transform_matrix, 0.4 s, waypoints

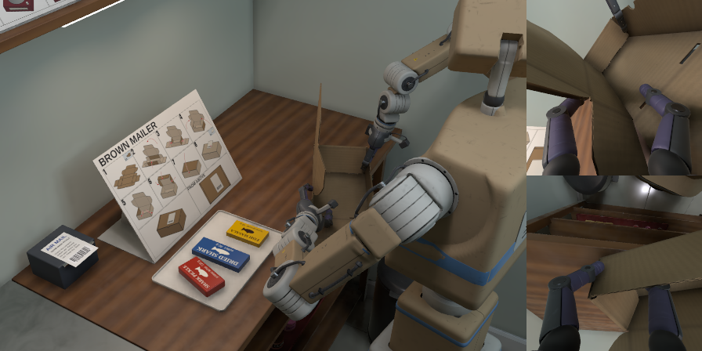R 426 -279 38, 24 5 -97, -26 96 -2, 20, tips 0 -23 143, 0 14 142. L 421 -35 46, 41 -88 -26, -71 -13 -70, 67, tips 0 47 147, 0 -37 146. Base. Camera -327 1030 1058, 54 -61 -58, -75 -67 0
right matrix: -0.935 -0.263 0.237 0.426 -0.260 0.965 0.046 -0.279 -0.241 -0.019 -0.970 0.038; gripper: 0.020; thumb: 0.000 -0.023 0.143; index: 0.000 0.014 0.142
left matrix: -0.578 -0.705 0.410 0.421 -0.466 -0.127 -0.876 -0.035 0.670 -0.697 -0.256 0.046; gripper: 0.067; thumb: 0.000 0.047 0.147; index: 0.000 -0.037 0.146
base: 0.000 0.000 0.000

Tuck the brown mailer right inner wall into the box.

right matrix: -0.944 -0.292 0.156 0.425 -0.235 0.923 0.305 -0.272 -0.233 0.251 -0.939 0.033; gripper: 0.009; thumb: 0.000 -0.022 0.144; index: 0.000 0.014 0.144
left matrix: -0.600 -0.689 0.408 0.421 -0.479 -0.100 -0.872 -0.038 0.641 -0.718 -0.270 0.035; gripper: 0.085; thumb: 0.000 0.067 0.144; index: 0.000 -0.034 0.146
